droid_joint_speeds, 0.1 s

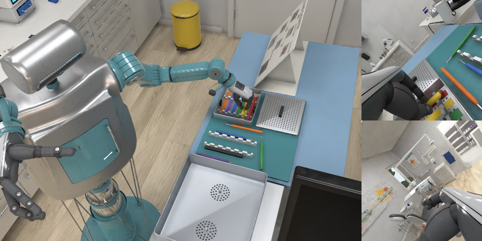R joints 124 38 -65 109 -132 96 -27, 510 -152 706, 83 55 -10, 54 -84 -11, 96, tips 15 -12 123, 21 106 124, 4 106 125. L joints -30 26 60 103 49 -59 -12, 213 655 65, 6 9 -99, -85 -52 -10, 0, tips 15 -35 125, 16 -55 126, 7 -45 62. Torso joints 385. Base. Camera 947 -158 1233, -55 36 -75, 63 77 -9

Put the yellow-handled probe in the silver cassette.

[0.00, 0.00, 0.00, 0.00, 0.00, 0.00, 0.00, 0.00, 0.000, 0.000, 0.000, 0.000, 0.000, 0.000, 0.000, 0.000, 0.000, 0.04, -0.05, -0.10, -0.11, -0.04, 0.14, -0.07, 1.00, 0.000, 0.000, 0.000, 0.000, 0.000, 0.000, 0.000, 0.000, 0.000, 0.000, 0.000, 0.000, 0.00]
